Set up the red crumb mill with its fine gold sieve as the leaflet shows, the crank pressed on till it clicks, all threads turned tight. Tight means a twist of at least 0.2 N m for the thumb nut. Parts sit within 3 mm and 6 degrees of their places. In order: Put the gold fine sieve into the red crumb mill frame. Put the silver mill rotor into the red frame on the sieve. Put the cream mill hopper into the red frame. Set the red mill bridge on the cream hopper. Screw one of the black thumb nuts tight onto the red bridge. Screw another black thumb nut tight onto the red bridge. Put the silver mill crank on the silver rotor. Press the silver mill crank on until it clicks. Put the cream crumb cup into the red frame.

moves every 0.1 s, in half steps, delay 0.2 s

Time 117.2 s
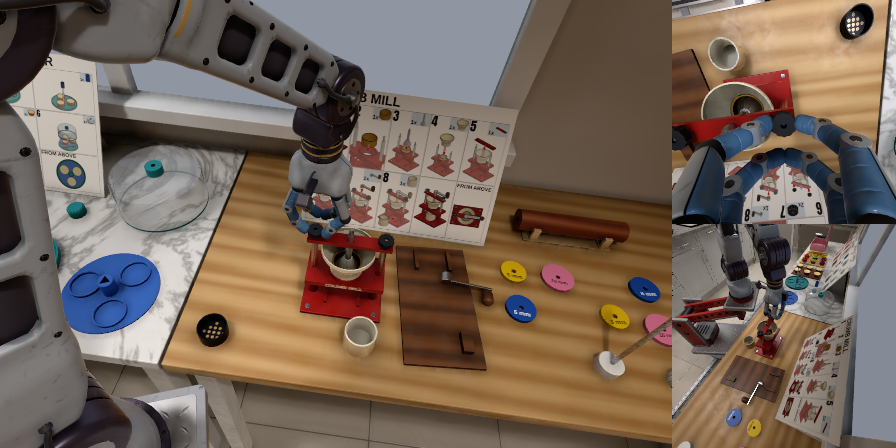C550 R501631363500600499411500545019t519483646i518518646m482505641r482495641e449520301

R510498485500622500500t500523490i500469485m500483491
R506500483500622500500t500522490i500471486m500485492r500515492
R502500482500620500500t500519492i500475489m500488494r500512494
R498500482500620500500t500516493i500478491m500492496r500509496
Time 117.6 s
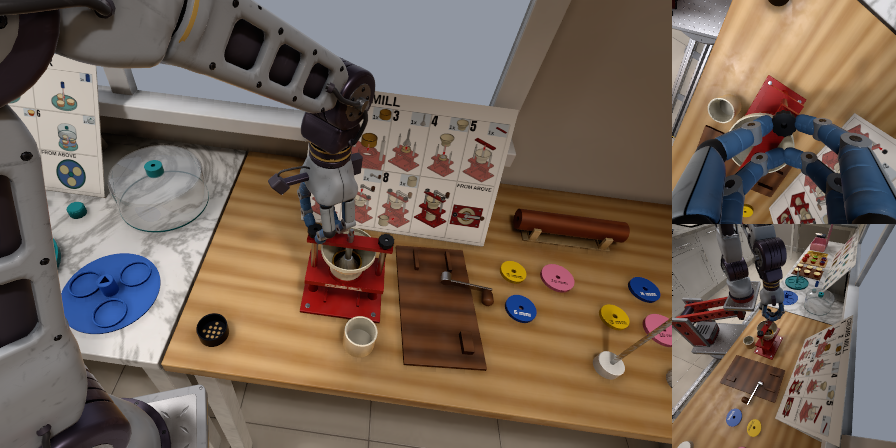C550 R503631360500600499474501597020t518483647i518518646m482505642r482495642e450520300

R496500481500620500500t500515494i500480492m500494497r500507497
R492500483500620500500t500514495i500482493m500495498r500505498
R490500485500620498500t501513495m500495498r500504498
R485500488500620498500t501512496i500483494m500496499
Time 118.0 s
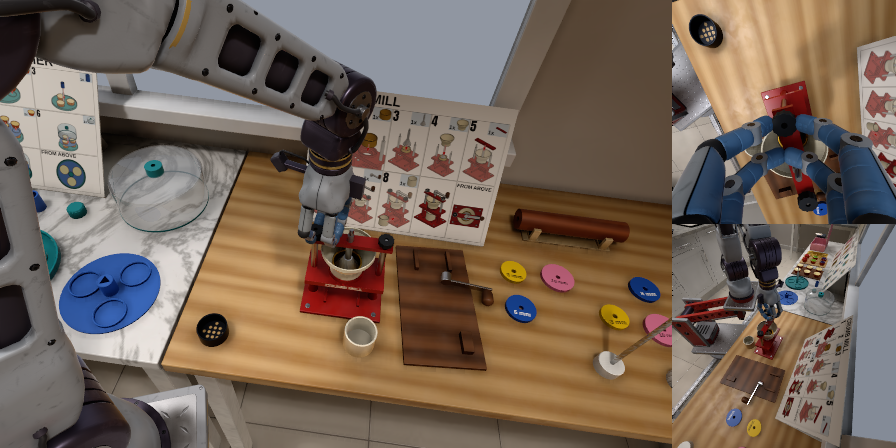C550 R503631356500600499554501584020t518483647i518519646m482506642r482494642e448519297

R483500492500620500500r500504499
R483500494500620500500t500511496i500484495m500497499r500503499
R482500498500620500500i500485495r500502499
R482500502500620500500t500509497i500487496m500499500r500501500
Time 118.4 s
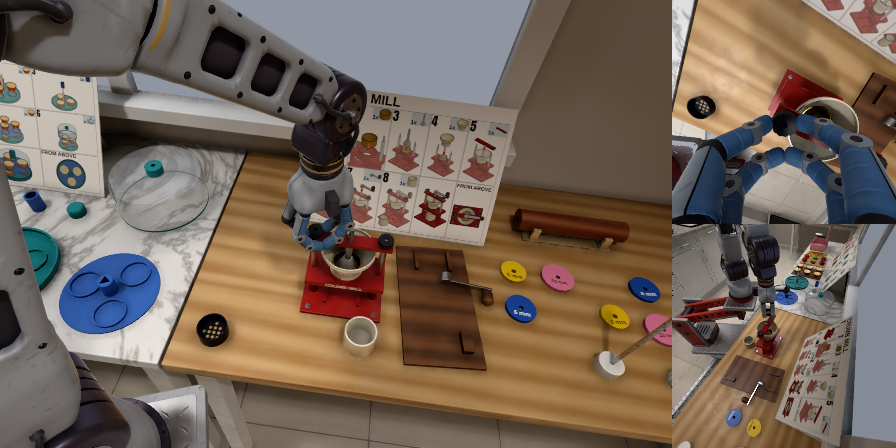C550 R500631354500600499599500516021t519482647i518519646m482507643r482494643e446518295

R483500506502620500500t500508497i500488496m500501500r500499500
R485500508500622500500i500489497m500502501
R487500513500622500500t500507498i500490497r500498501
R490502515500620500500r500499500
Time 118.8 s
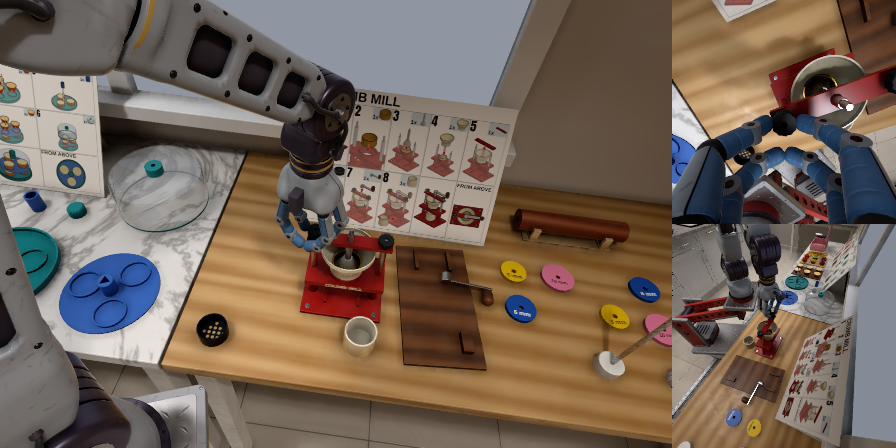C550 R496631355500600499578500437021t518482647i518519647m482508643r482493643e445518295

R492500515500620498500t500509497i501488496m500499499r500501500
R496500518500620500500
R500500518500620500500t500509497i501489497m500500499r500501500
R502502516500614500500i501490497m500501501r500499500
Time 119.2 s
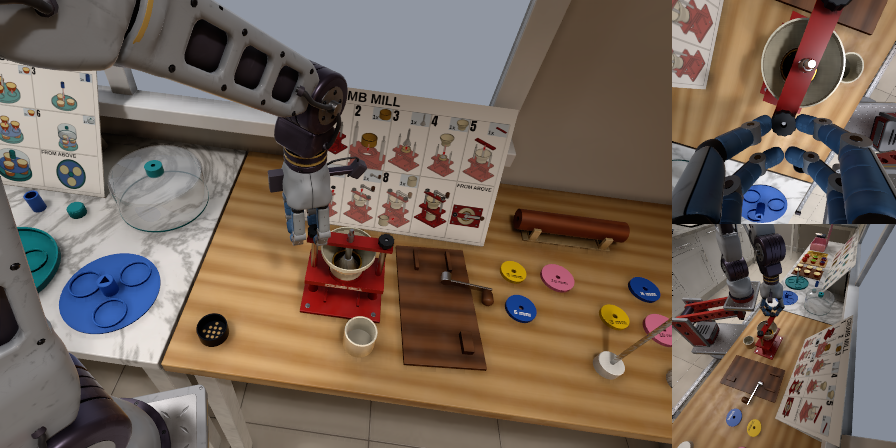C550 R495631359500600499506499400021t518482647i518519647m482508643r482492643e445518296

R503500510500574498500t500508497i501490497
R502500504500532500500t500509497i501490497
Ri501490497
hold
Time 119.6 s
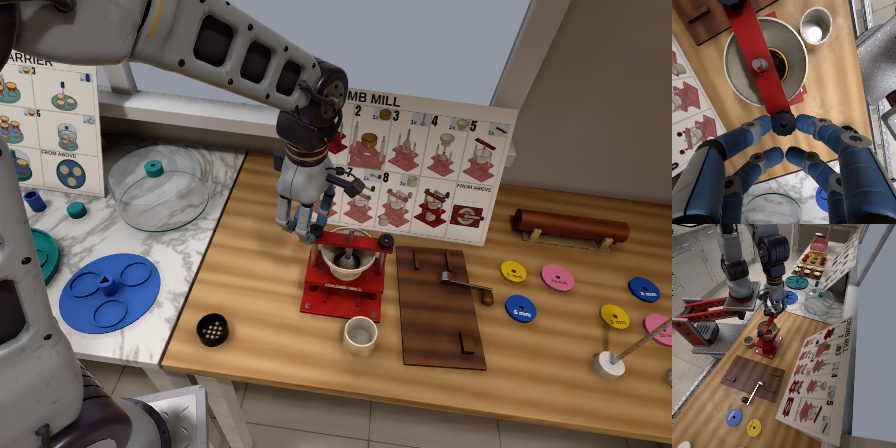C550 R495631361500600499454499411021t518481647i518519647m482509644r482492643e446519298

hold
R498502498500492500500t500504499i500495499
R498500496500478500500t500501500i500499500
R497494490500442500500t500499500i500501500m500501500r500499500
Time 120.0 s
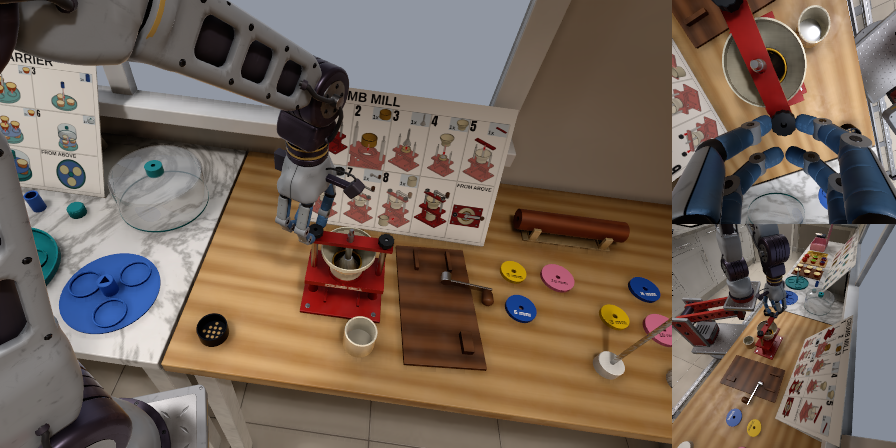C550 R495631361500600499455499411022t518481647i518519647m482509644r482492643e446519298

R497486486500406500500
R498482482500384500500t500499499i500501499m500502500r500498500
R502484482500380500500i500501499m500502500r500498500
R508492483500380500500t500496500i500504500m500507501r500492501
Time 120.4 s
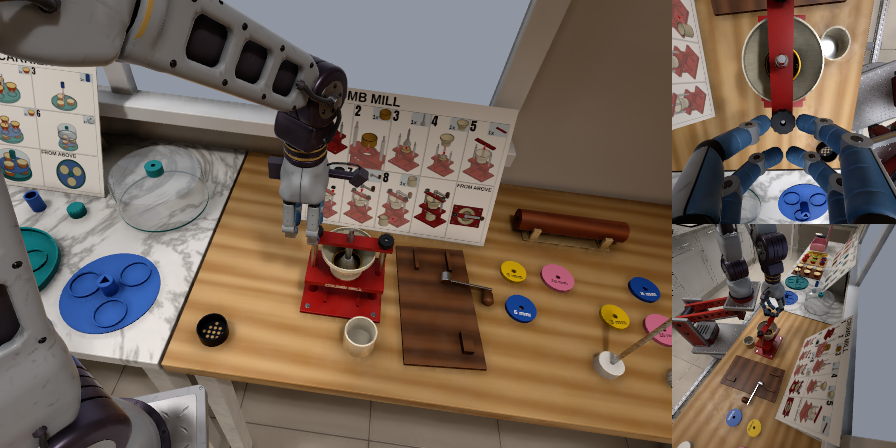C550 R495629358500600499509499400024t518480647i518520647m482510644r482491643e444518295

R512498485500380500500t500498500i500503500m500510502r500491502
R513500487498380500500i500501501m500509502r500491503
R513498489498380500500m500506501r500494502
R517498494498380502500i500499500m500504501r500496501
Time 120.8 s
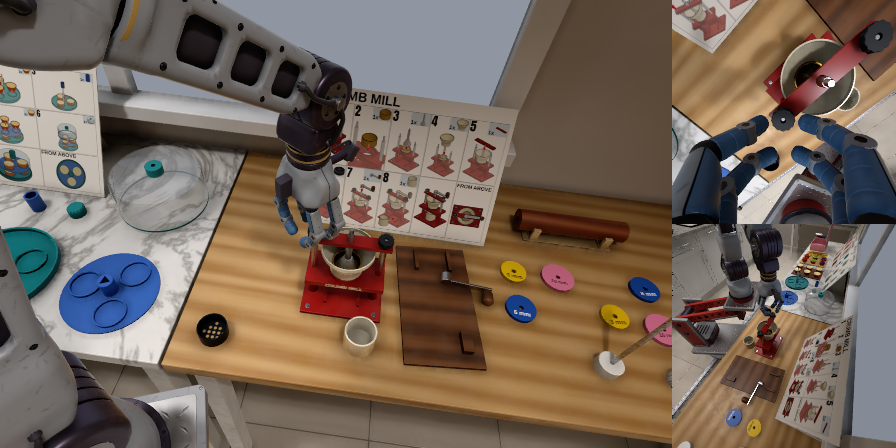C550 R497628355500600499580499440030t518477647i518523647m482518646r482482645e443518293

R519500496500380502500
R518502502500380500500
R518500504500380500500
R517500510500380500500
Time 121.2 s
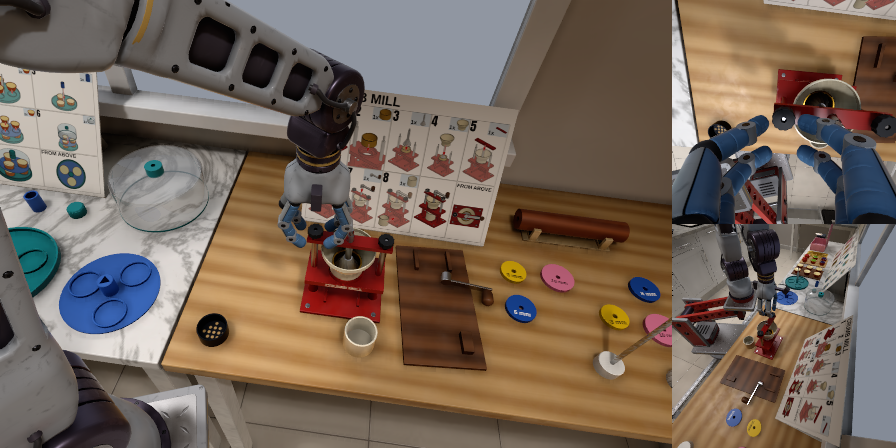C550 R500628354500600499598500519029t518477647i518522647m482522647r482478646e445518294

R515500512500380500500
R510500515500378500500
R508500517498378500500
R504500517498380500500
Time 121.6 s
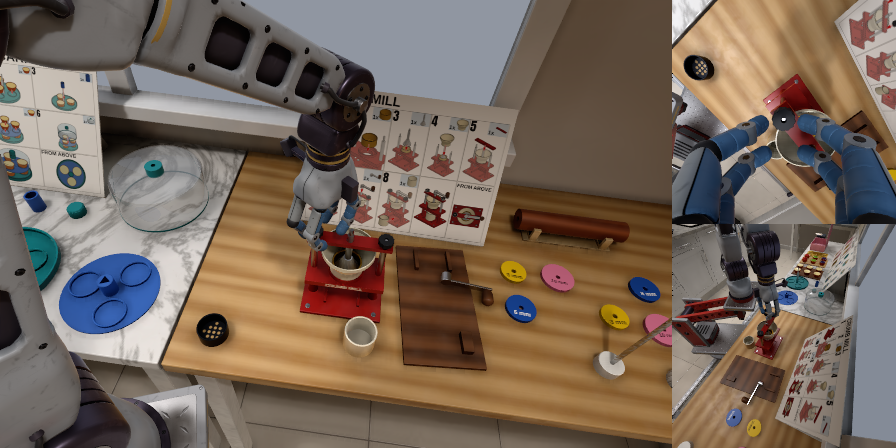C550 R503628357500600500551500586029t518477647i518522647m482522647r482478646e447519296

R500500516500380500500
R498498518500380502500
R494500517500380502500
R490500515500380500500
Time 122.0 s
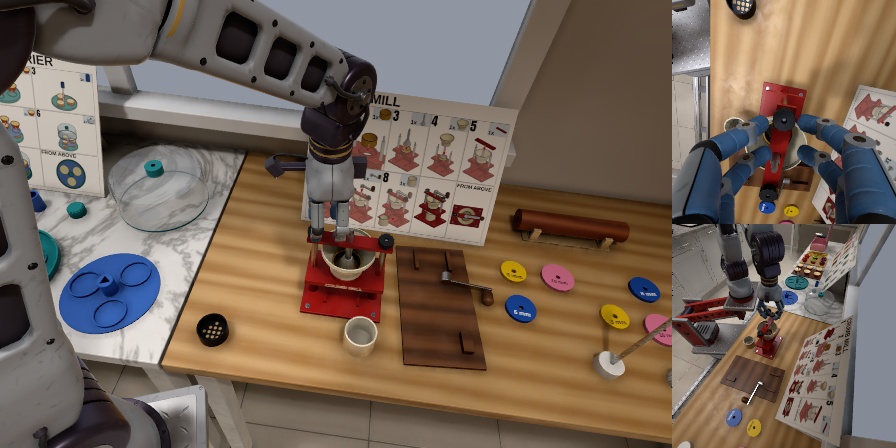C550 R503628360500600499470501595029t518477647i518522647m482522647r482478646e448519298

R487500513500380500500
R485504510500380500500
R483508506500380500500
R482510502500380500500
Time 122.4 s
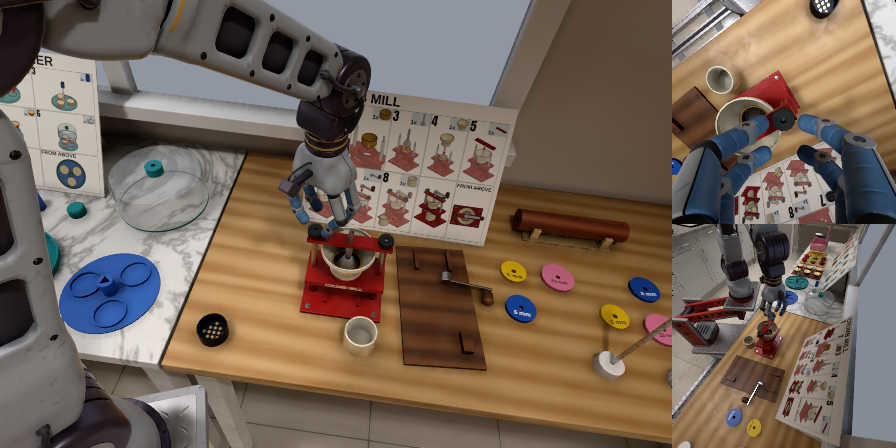C550 R501628363500600499409500542029t518477647i518522647m482522647r482478646e448519299

R482510500500380500500
R482510496500380500500
R485510492500388500500
R489508493500426500500
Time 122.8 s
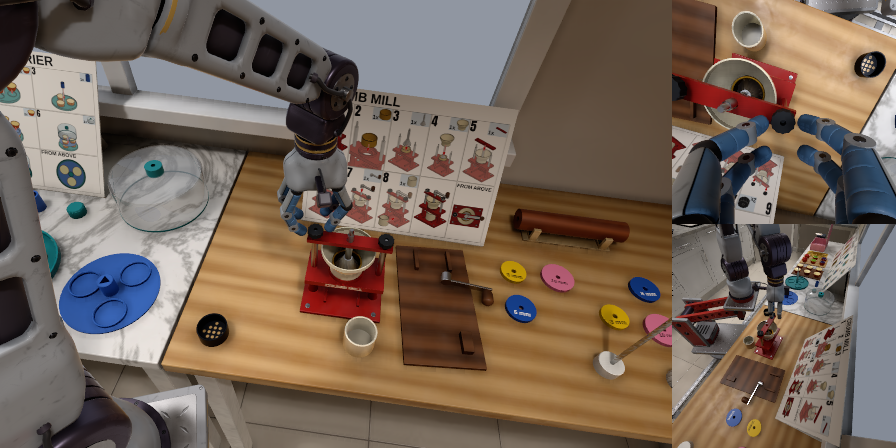C550 R497630363500600500408500460029t518477647i518522647m482522647r482478646e447519299

hold
hold
hold
R502500502498508500500t500504500i500496500m500497500r500503500
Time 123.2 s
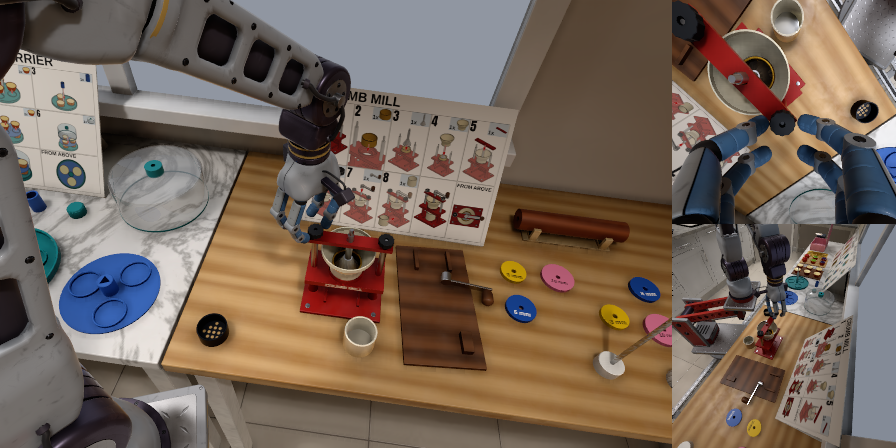C550 R496631362500600500426500433029t518477647i518522647m482522647r482478646e446519298

R504500502498522500500t500506500i500495500m500495500r500504500
R510500505500558500500t500506500i500495500m500495500r500504500
R514500505502594500500t500507497i500491497m500491497r500508497
R517500506500616500500t500521490i500471486m500473487r500527487
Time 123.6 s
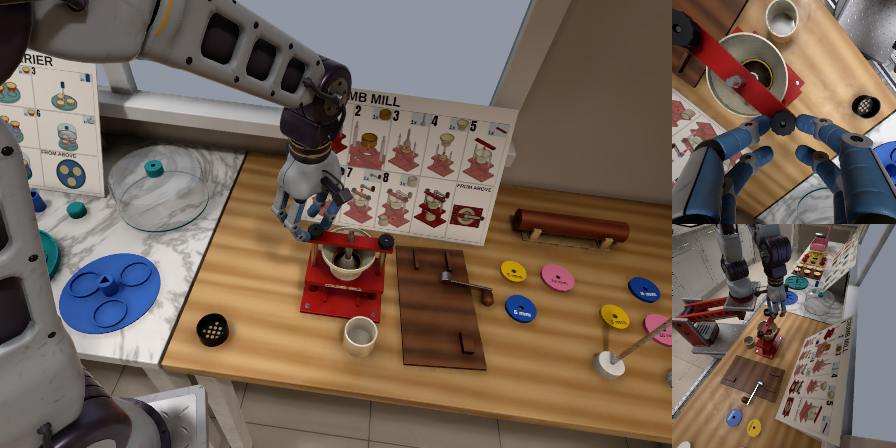C550 R497631362500600499415500447023t518480648i518519647m482518647r482481646e447519299

R518500502500620500500t500532482i500457473m500461475r500539475
R518500498500620500500t500530484i500460475m500470481r500530481
R517498494500620498500t500529485i500461477m500476485r500524486
R515498490500620500500t501527486i500463479m500478487r500522488
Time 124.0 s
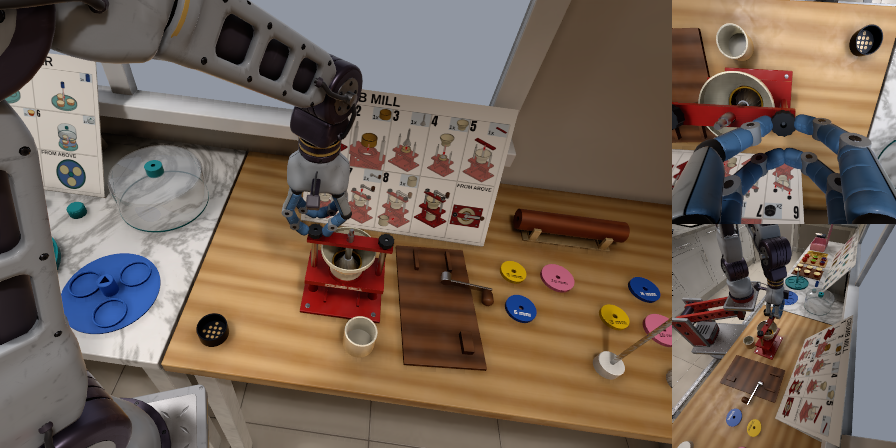C550 R500631363500600499403500526019t518482646i518518646m482505641r482495640e449520301

R513498487500620500500t501526487i500464480m500480488r500520489
R510498485500620500500t501525488i500465481m500480489r500519489
R506498483500620498500t500524489i500466483m500481490r500518490
R502498482500620500500i500467484m500482491r500517491
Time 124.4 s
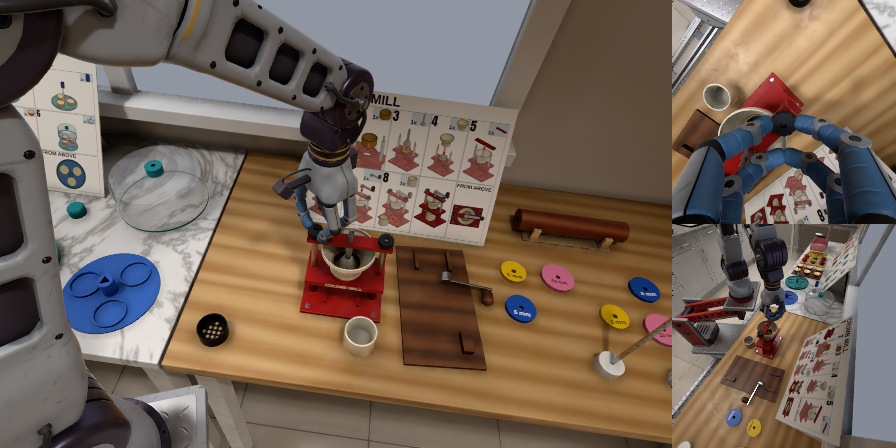C550 R503631361500600499454500589019t519482646i518518646m482505641r482495641e450520300

R498500482500620500500t500523490i500468484m500483491
R496500481500622500500t500522490i500469485m500484491r500515492
R492498483500622500500t500521491i500471486m500486492r500514493
R488498485500620500500t500519492i500472487m500487493r500513494
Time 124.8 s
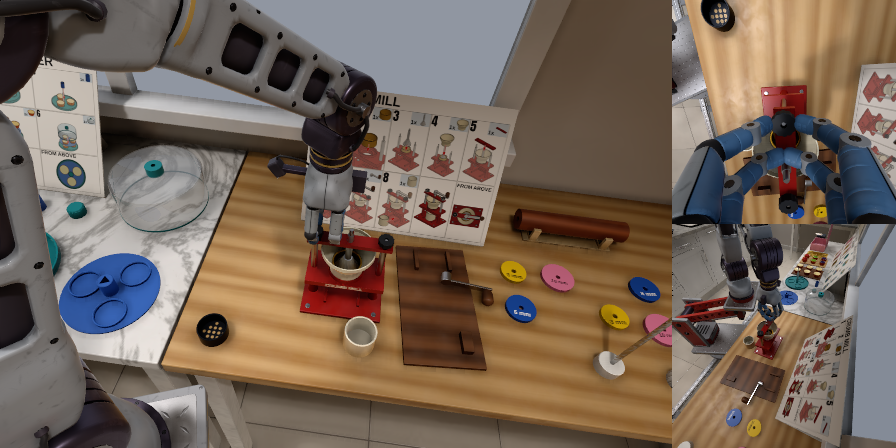C550 R503631357500600499536501593020t518482646i518518646m482505642r482495642e449519298

R485500488500620500500i500473488m500488494r500512495
R483500492500620500500t501518492i500474488m500489494r500511494
R483500494500620500500t501517493i500475489m500490495r500510495
R482500498500620500500m500491495
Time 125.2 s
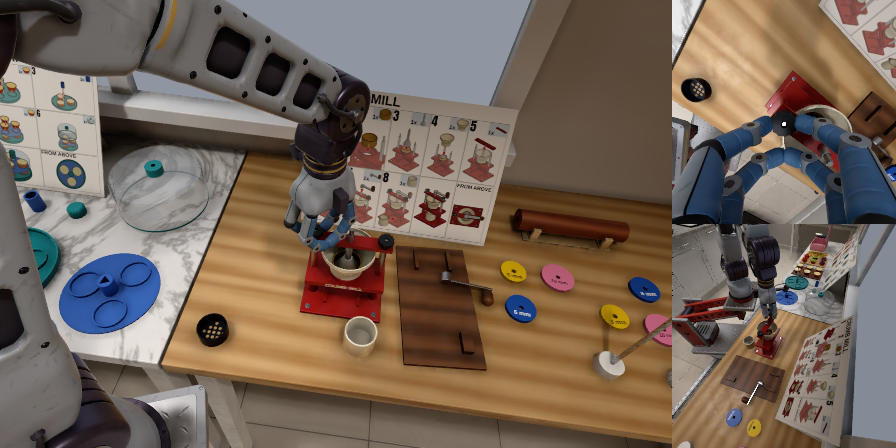C550 R501631355500600499593500536020t518482646i518518646m482505642r482494642e447518296

R482500502500620500500t500516494i500476490r500509496
R481500506500620500500m500491496
R483500510500620500500
R487500513500620498500t500516494i500477490m500492496r500508496
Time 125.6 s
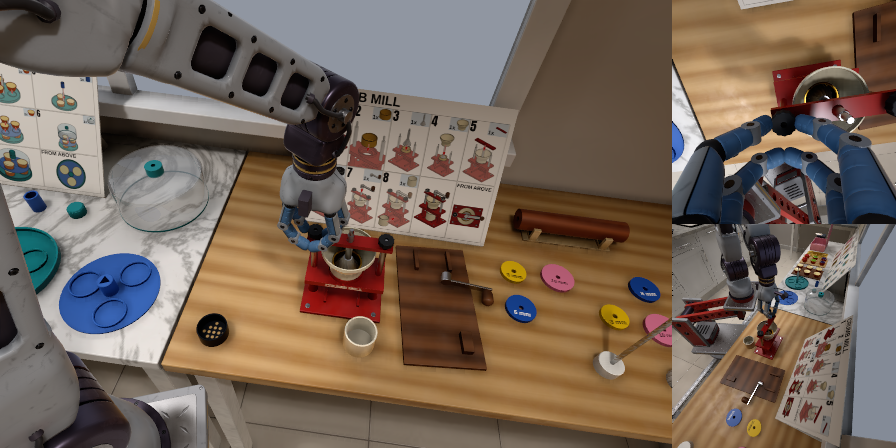C550 R497631355500600499589500455020t518482646i518518646m482506642r482494642e445518295

R490500515500620498500t500515495i500478491m500493497r500507497
R492500517500620500500t500514495i500480492m500494497r500505498
R496500518502620500500t500513495i500481493m500495498r500504498
R500500518502622500500t500512496i500483494m500497499r500502499
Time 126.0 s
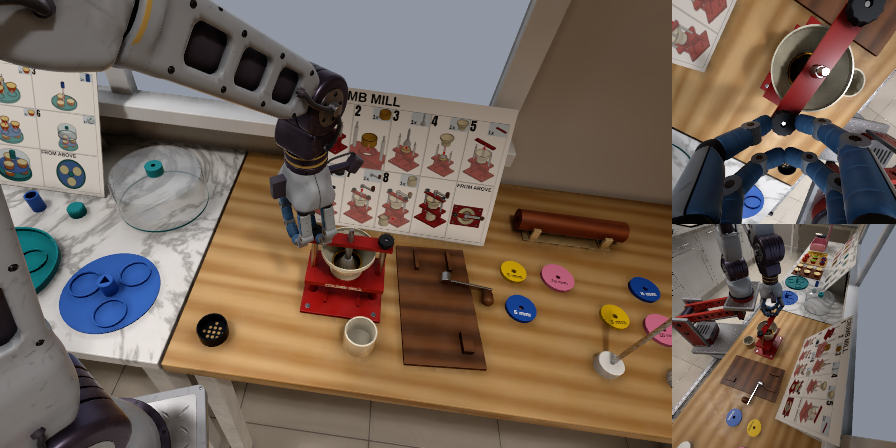C550 R495631358500600499526499404020t518482647i518518647m482506642r482494642e445518296

R502500516500614498500t500510496i500485494m500499499r500501499
R503500510500574500500i500486495m500500499r500501500
R502500504500530500500t500509497i500487495m500501500r500499500
Rt500511496i500485494m500498499r500502499
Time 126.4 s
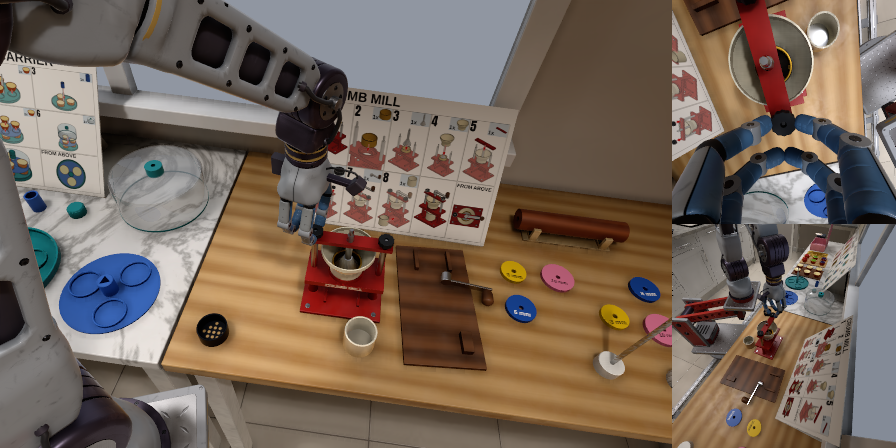C550 R495631361500600499456499410021t518481647i518518647m482507643r482493643e446519298

Rt500514495i500481493m500494498r500506498
Rt500515494i500479492m500492497r500507497
R500500500500496500500t500508498i500489497m500497499r500503499
R498500498500488500500t500499500i500500501m500501500r500499500
R497496494500462500500i500501500m500502500r500498500
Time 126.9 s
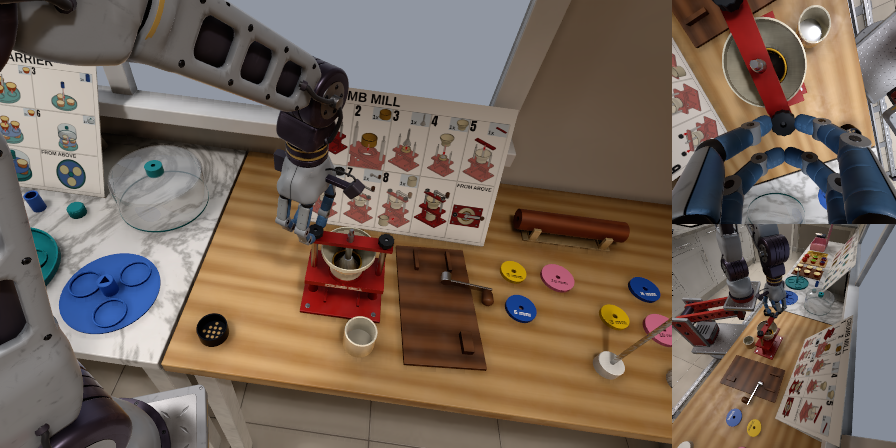C550 R495631361500600499454499411021t518482647i518518647m482506643r482494642e446519298

R497490488500422500500t500499500m500502500r500498500
R500484484500394500500i500501499m500502500r500498500
R502484482500382500500t500499499i500501499m500502500r500498500
R504488482500380500500t500497500i500503500m500505501r500495501
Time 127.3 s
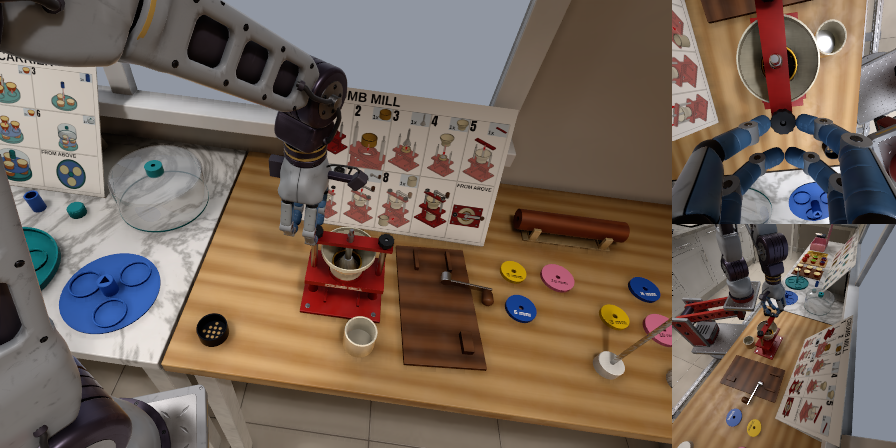C550 R495630359500600499499499400025t518479647i518520647m482508643r482492643e444518295

R508494483498380500500t500498499i500502500m500509502r500491502
R512498485498380500500t500499500m500510503r500490503
R513500489498380502500m500508503r500492503
R515500492500380502500m500505502r500495502
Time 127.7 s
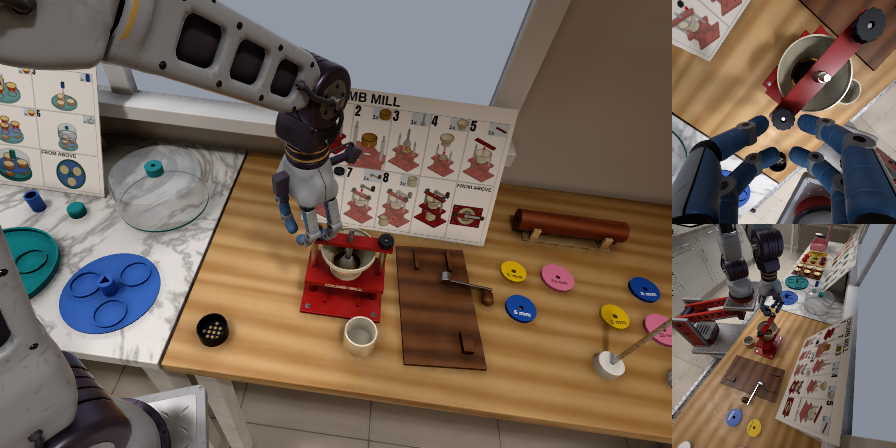C550 R496628355500600499573499432029t518477647i518522647m482516645r482484644e443518293

R519500496500380500500m500503501r500497501
R518500500500380500500
R518500504500378500500
R517500506500378500500m500501500r500499500
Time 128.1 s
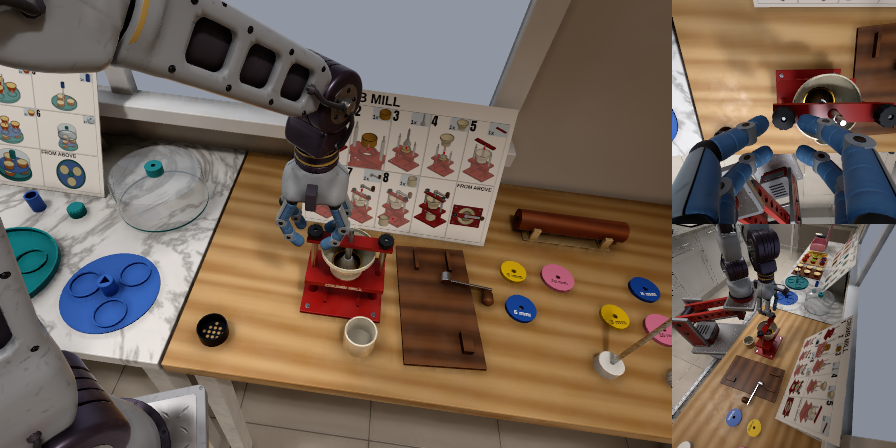C550 R499628354500600499600500509029t518477647i518522647m482521646r482479646e445518294

R517500510500380500500
R513502513498380500500
R510500515498380500500
R506500517500380500500
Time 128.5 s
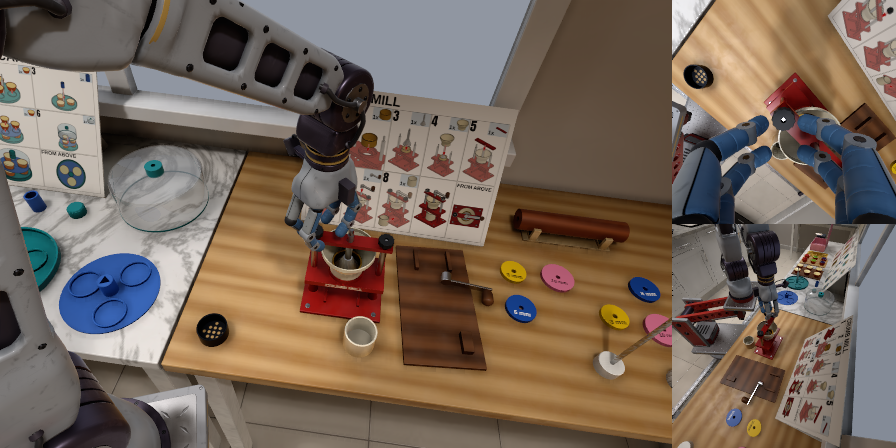C550 R503628356500600499560501580029t518477647i518522647m482522646r482478646e447519296

R502500516500380502500
R498500518500380502500
R496500518500380500500
R492500517500380500500
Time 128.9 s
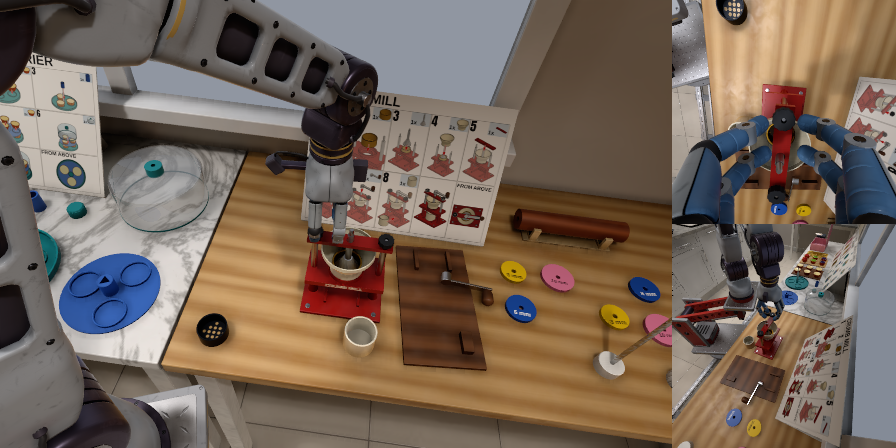C550 R503628360500600499480501598029t518477647i518522647m482522646r482478646e449519298

R488500515500380500500
R485502510500380500500
R483506506500380500500
R481510504498380500500
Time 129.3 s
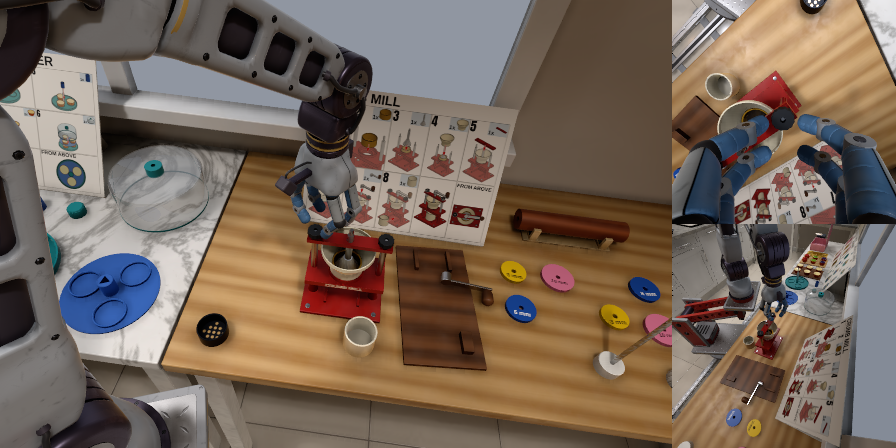C550 R501628363500600499414500551029t518477647i518522647m482522646r482478646e448519299

R482512502498380500500
R482510498500380500500
R485510494500380502500
R487508493500404502500
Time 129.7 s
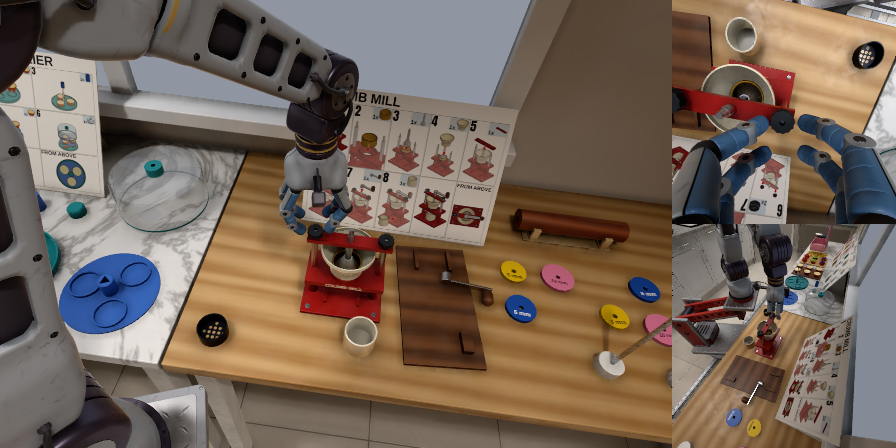C550 R498630363500600499405500470029t518477647i518522647m482522646r482478646e447519299

R494506495500450500500
R498500500
hold
R500500500500500500500
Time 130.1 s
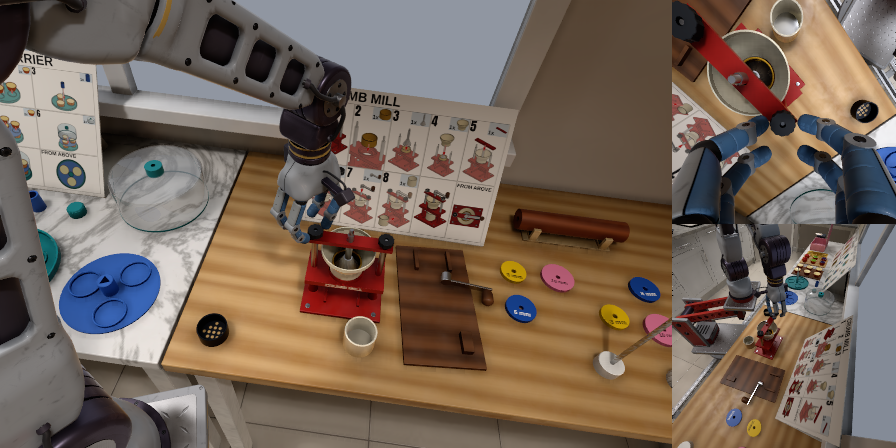C550 R496631362500600499426499433029t518477647i518522647m482522646r482478646e447519299

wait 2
R500500500500508500500t500502500i500498500m500499500r500501500
R502500502500522500500t500506500i500495500m500495500r500505500
R508500505500558500500
R514500505500594500500t500501500i500495500m500495500r500505500
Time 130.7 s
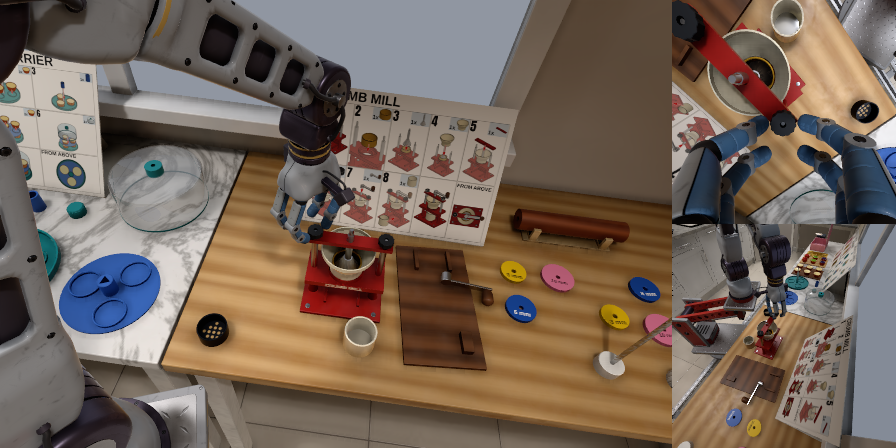C550 R496631362500600499424500435027t518478647i518521647m482522646r482478646e447519299

R518500504500616500500t500509497i500489497m500491497r500509497
R518500502500620500500t500522489i500471485m500473486r500527486
R518500498500620500500t500533482i500458473m500462475r500538475
R517500494500620500500t501529485i500462477m500474483r500526483
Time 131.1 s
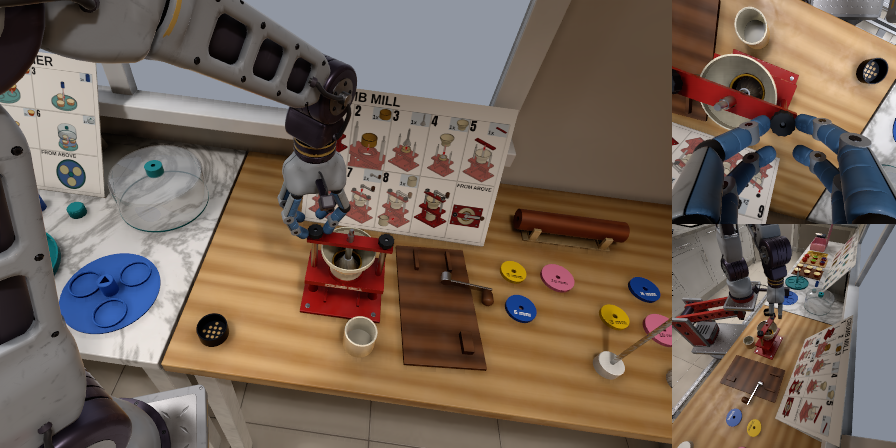C550 R499631363500600499400500495022t518480647i518518647m482513645r482487645e449520301

R515498490500620498500t501526487i500465480m500480488r500520488
R513498487500620498500t501525488i500466481m500481490r500519490
R510498485500620500500r500518490
R508498483500622500500t500524488i500467482m500482490
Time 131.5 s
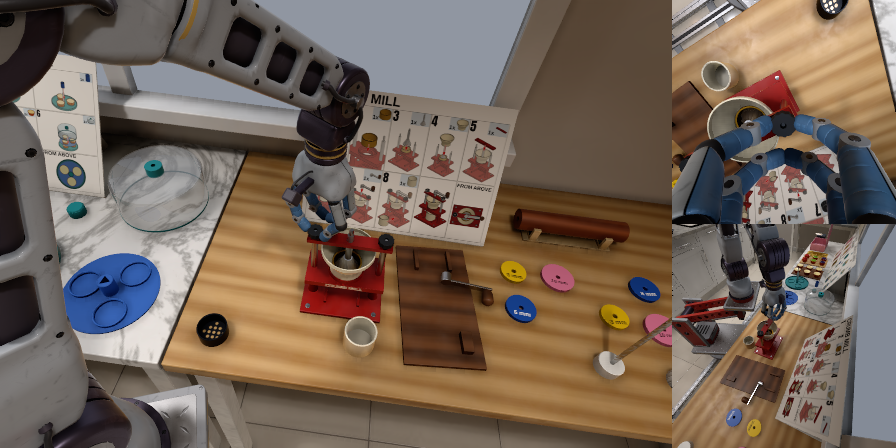C550 R502631362500600499429501570019t519482646i518518646m482505641r482495641e450520300

R502498480500622500500t500523489m500483490r500517490
R498498480500620500500i500469483m500484491r500516491
R496498481500620500500t500522490i500469484
R492498483500620500500i500469484m500485492r500515492
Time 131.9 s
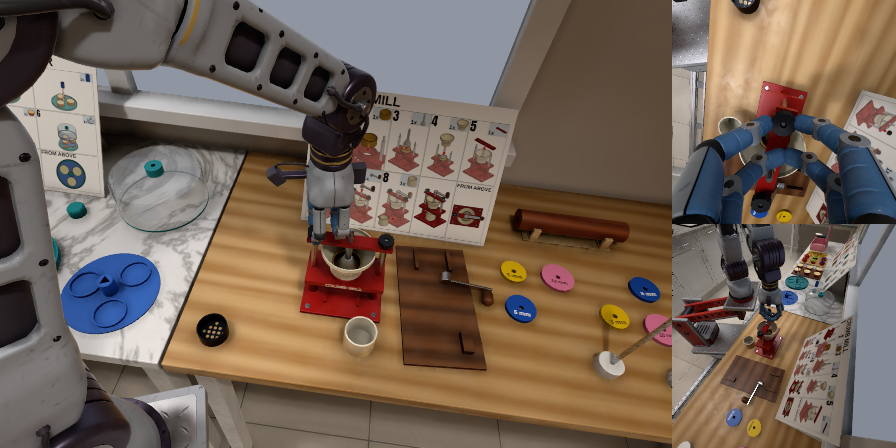C550 R503631359500600499505501600020t519482646i518518646m482505641r482495641e449519299

R488498485500620500500t500521490
R485498488500620500500
R483498490500620500500
R483498494500620500500
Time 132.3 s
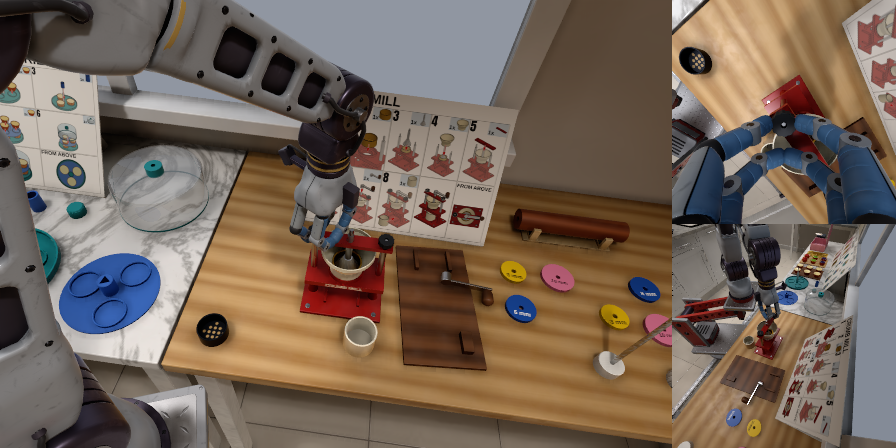C550 R502631355500600499578501563020t518482646i518518646m482505641r482495641e447519296

R480498498500620500500
R482498502500620500500
R481498506500620500500
R483498508500620500500
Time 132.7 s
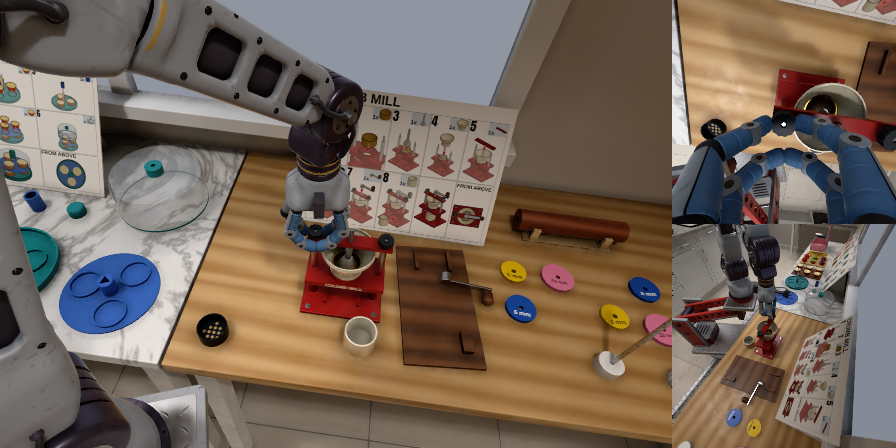C550 R498631354500600499599500484020t518482646i518518646m482505641r482495641e445518295

R487498513502620500500
R488498515502620498500
R492498517500620498500
R496498518500620500500
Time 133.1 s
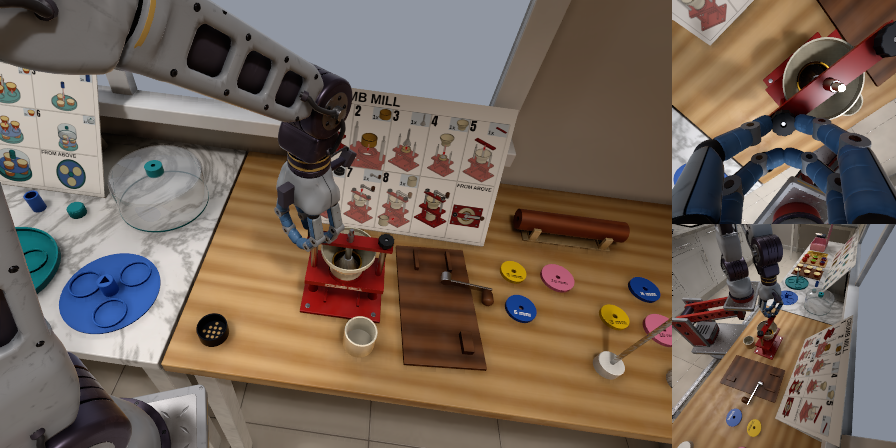C550 R495632356500600499555500416020t519482646i518518646m482505641r482495641e445518295

R500498518500620500500
R502498516500614500500
R503498510500574500500t500522490i500468483m500484491r500516491
R502498504500532500500
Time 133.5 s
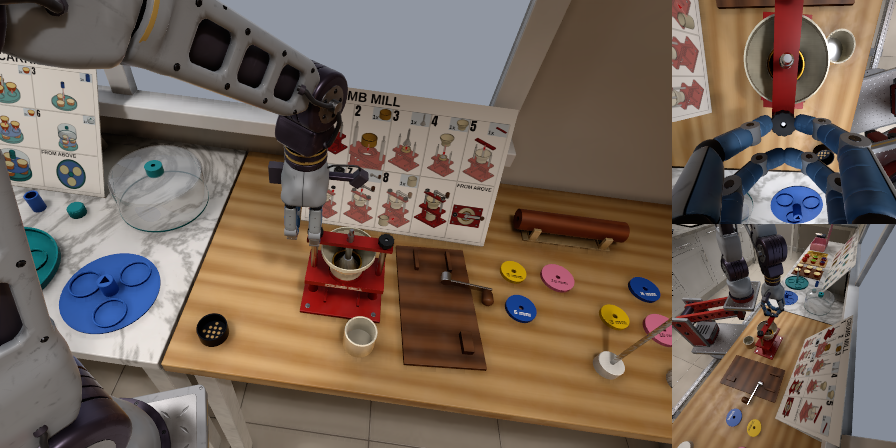C550 R495632359500600499485499401020t519482646i518518646m482505641r482495641e445519297

R500498500500506498500
hold
hold
R498498500500492500500t500512496i500483493m500492496r500508496
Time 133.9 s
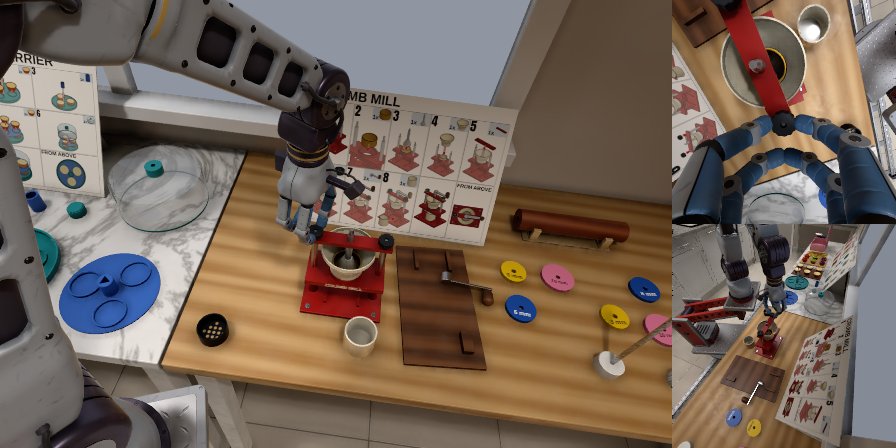C550 R495632361500600499453499412020t519482646i518518646m482505641r482495641e446519298

R498496498500478500500t500501500i500499500m500499500r500501500
R497490492500442500500t500499500i500501500m500501500r500499500
R497484486500406500500
R500482482500384500500t500499499i500500499m500500499r500500499
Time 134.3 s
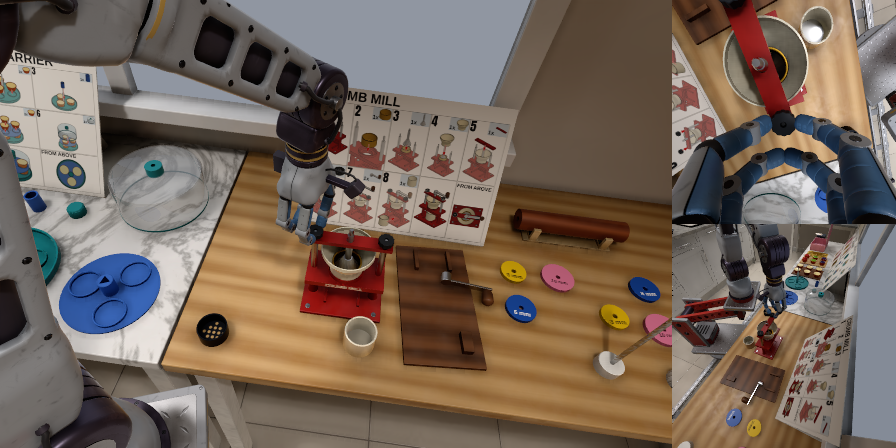C550 R495631360500600499463499407022t519481647i518519647m482506642r482494642e445519297

R502484482500380500500m500501500r500499500
R506492483500380502500t500497500i500502500m500508502r500492502
R510496483500380502500t500498500m500511503r500489503
R513500487500380500500m500511504r500489504
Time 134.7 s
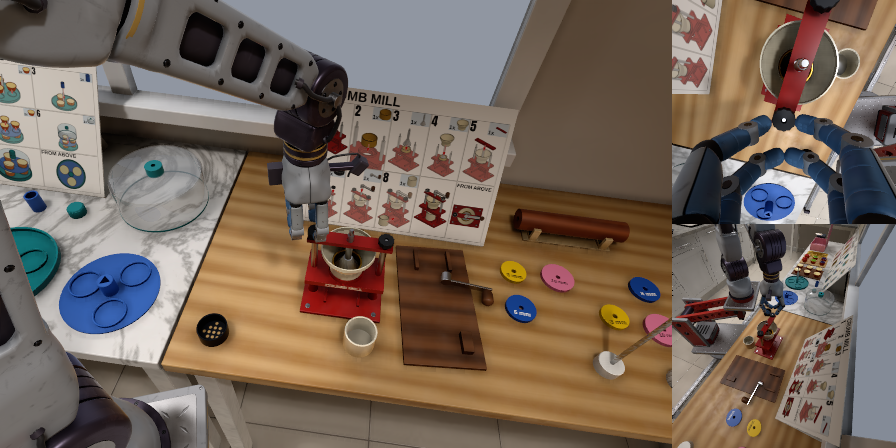C550 R495628357500600499540499408024t519480646i518520646m482508642r482492642e443518294

R515500490500380500500m500508503r500492503
R517502494498380500500m500505502r500495502
R519500496500380500500t500500501m500503501
R518500502500378500500i500501500
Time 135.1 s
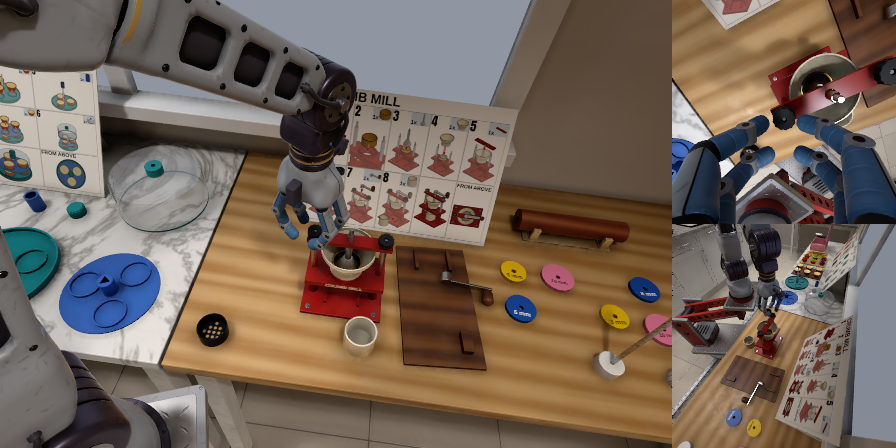C550 R498628355499600499595500468027t519478646i518521646m482520646r482480646e444518294

R518500504500378500500r500499500
R515500510500380500500m500501500
R515500512500380500500
R512500515500380500500
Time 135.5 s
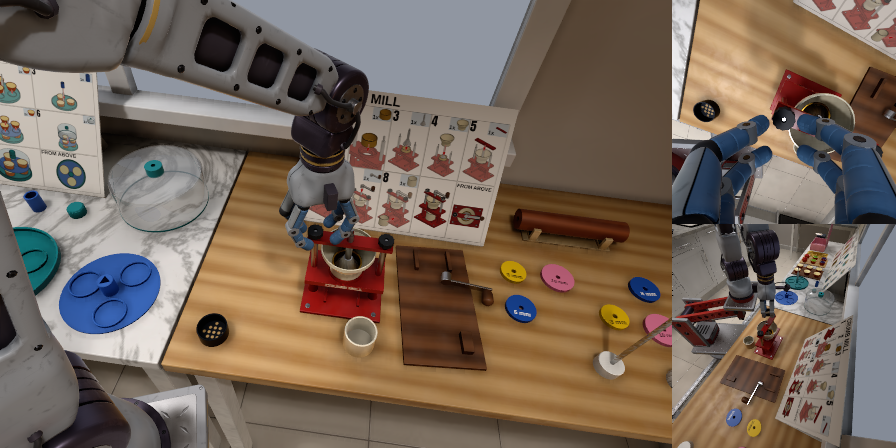C550 R501628355500600499587501549028t519478647i518522646m482521647r482478646e446518295

R508500515500380500500
R504500517500380500500
R500500518498380500500
R498500518498380500500
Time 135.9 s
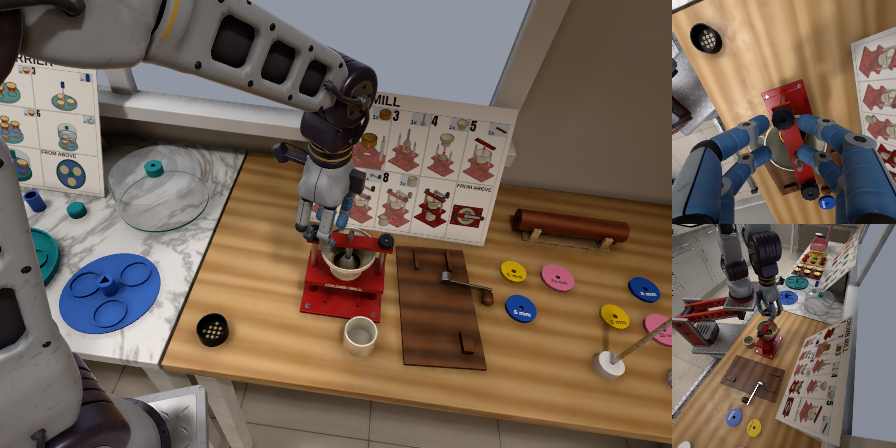C550 R503628358500600500522500598028t519478647i518522646m482522647r482478646e448519297

R494500517500380500500
R490500515500380502500
R487502513500380502500
R485504510500380500500
